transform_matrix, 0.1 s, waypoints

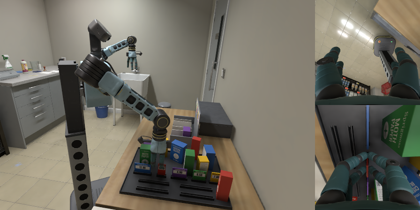R 217 -546 922, 0 0 -100, 53 85 0, 0, tips 19 -6 132, 19 7 132, -19 8 132, -19 -9 132. L 381 359 1221, 0 0 -100, 0 -100 0, 112, tips 19 66 131, 19 -66 131, -19 -66 131, -19 66 131. Base. Camera -73 -1109 1431, 41 85 -34, 90 -42 4
right matrix: -0.845 0.534 -0.003 0.217 0.534 0.845 0.001 -0.546 0.003 0.000 -1.000 0.922; gripper: 0.000; thumb: 0.019 -0.006 0.132; index: 0.019 0.007 0.132; middle: -0.019 0.008 0.132; ring: -0.019 -0.009 0.132
left matrix: 1.000 0.000 -0.002 0.381 0.000 -1.000 0.001 0.359 -0.002 -0.001 -1.000 1.221; gripper: 0.112; thumb: 0.019 0.066 0.131; index: 0.019 -0.066 0.131; middle: -0.019 -0.066 0.131; ring: -0.019 0.066 0.131
base: 0.000 0.000 0.000

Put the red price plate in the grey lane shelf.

right matrix: -0.841 0.541 0.001 0.218 0.541 0.841 -0.002 -0.545 -0.002 -0.001 -1.000 0.977; thumb: 0.019 -0.005 0.132; index: 0.019 0.003 0.129; middle: -0.019 0.003 0.129; ring: -0.019 -0.004 0.129
left matrix: 1.000 0.001 -0.001 0.381 0.001 -1.000 0.000 0.360 -0.001 0.000 -1.000 1.220
base: 0.000 0.000 0.001
